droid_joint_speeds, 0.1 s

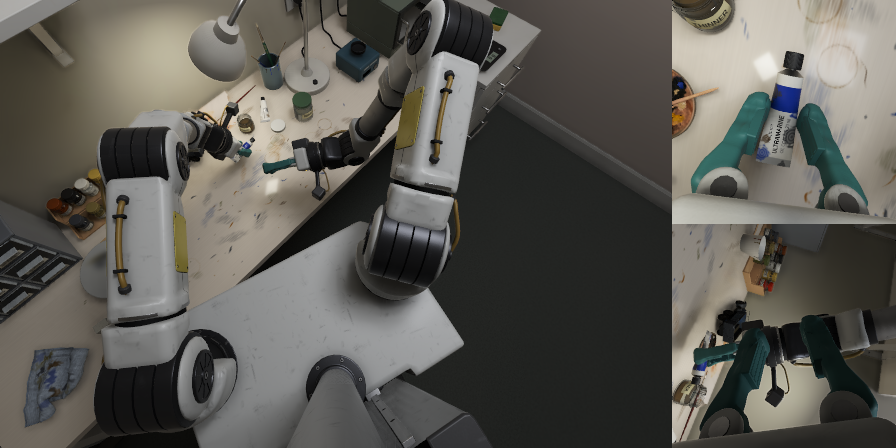R joints 44 57 25 125 -102 -60 66, 400 -87 171, 34 92 -18, -40 32 86, 25. L joints -23 68 -9 73 -122 -32 -99, 567 -50 61, 20 -41 -89, -95 -32 -6, 21. Torso joints 680. Camera -8 -29 806, 31 -18 -93, -49 -87 0

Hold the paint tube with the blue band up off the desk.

[-0.01, 0.06, -0.04, -0.04, -0.04, -0.02, 1.82, 0.65, 0.37, -0.56, 0.45, 0.85, 0.14, 0.17, -1.16, 0.74, 0.012]
